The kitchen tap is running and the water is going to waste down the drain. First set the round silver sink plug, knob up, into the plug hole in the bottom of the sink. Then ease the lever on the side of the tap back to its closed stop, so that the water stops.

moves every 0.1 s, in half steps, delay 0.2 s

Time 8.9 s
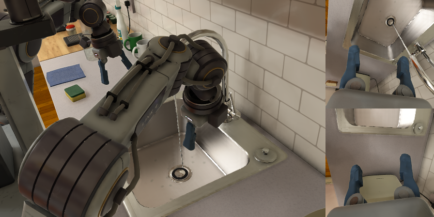C534 R505597376501595531574478564072e468549306 L453598451516599497576490564072e415546403

hold
B500504500
B501513500
B501525500
B502538501
B502549501
B503558501
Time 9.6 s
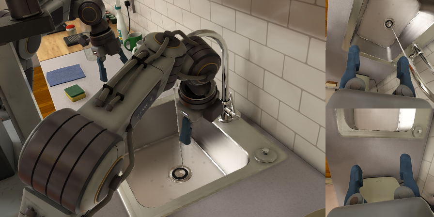C534 R502597382501595531574478564072e466549311 L450598457516599497576490565072e413546407

B503563501
B503565501
B503565501
B503562501
B503556501
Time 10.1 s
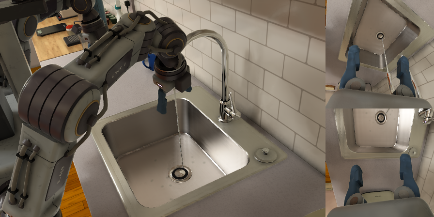C534 R490597412501595531573478564072e455549339 L438598487516599497575490565072e401546435

B502547501
B502537501
B501525501
B501512500
hold
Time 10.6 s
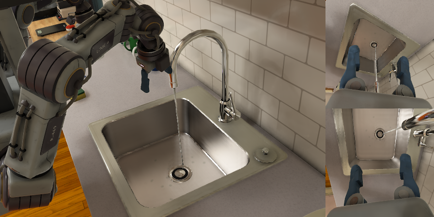C534 R480597436501595531573478565072e445549365 L427598511516599497575490565072e391546461

hold
hold
hold
hold
hold
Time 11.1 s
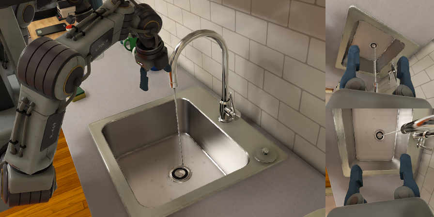C534 R480597438501595531573478565072e444549368 L427598512516599497575490565072e390546464

R510506497502504502468
R521514493506510501500
R540528486512520502500
R556538480517528504500
R569546474519536507500
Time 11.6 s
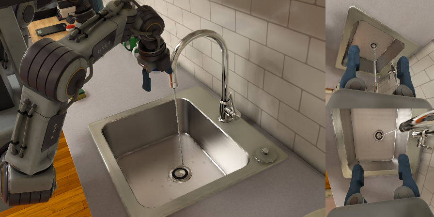C534 R482598437501594533575477562062e445550367 L427598512516599497575490565072e390546464

R575550471521538507500
R579552470521540507500
R579552470523540507500
R579552472523540505500
R579552472523540505500
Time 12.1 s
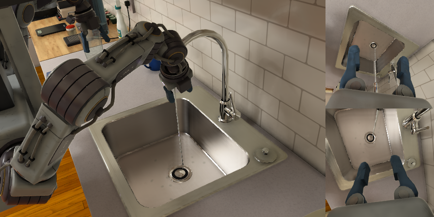C534 R497608431507589545589474537040e454556358 L427598512516599497575490565072e390546464

R581552470523542505500
R581552470523542507500
R579550470523540507500
R577550473523540507500
R571546477523540505500
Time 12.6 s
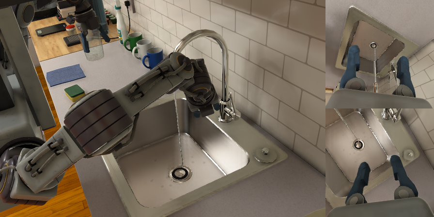C534 R514619425518581556597475504040e462566350 L427598512516599497575490565072e390546464

R566544480523540505500
R558540483523542505500
R555538486523542507500
R551538491523540507500
R556542494523538505500
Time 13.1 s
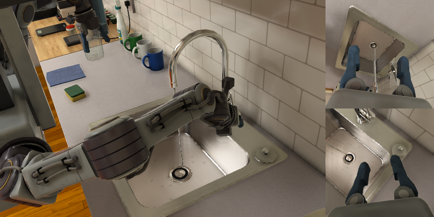C534 R528629421532572561594482472040e468576345 L427598512516599497575490565072e390546464

R567556500521536505500
R580572507519534505500
R581582516519532505500
R574582526519532503500
R557568528516528502500
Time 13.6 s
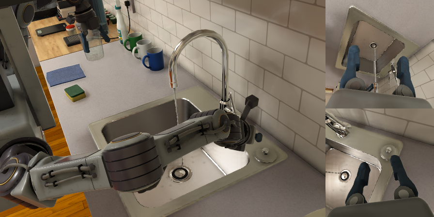C534 R542641420545565561584493446040e473585346 L427598512516599497575490565072e390546464

R538552525512522502500
R521528517
R509512509504506499500
hold
hold
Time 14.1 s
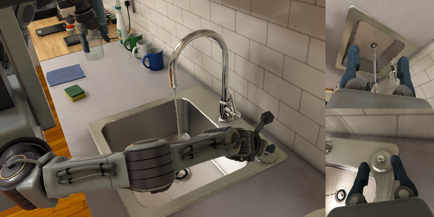C534 R552653424554561559574500433040e478597356 L427598512516599497575490565072e390546464

hold
R506514511
R513528520
R520546529
R525550535
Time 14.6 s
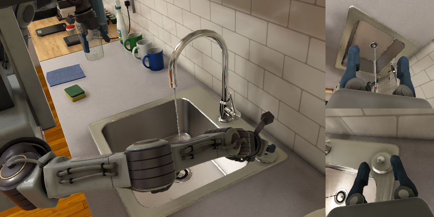C534 R552654425554560559574500432040e478598357 L427598512516599497575490565072e390546464

R525550531
R520540527
R512526516
hold
hold
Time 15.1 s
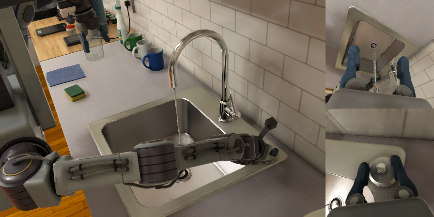C534 R557663432554560559574500432040e479607368 L427598512516599497575490565072e390546464

R500500500500500500460
hold
hold
hold
hold
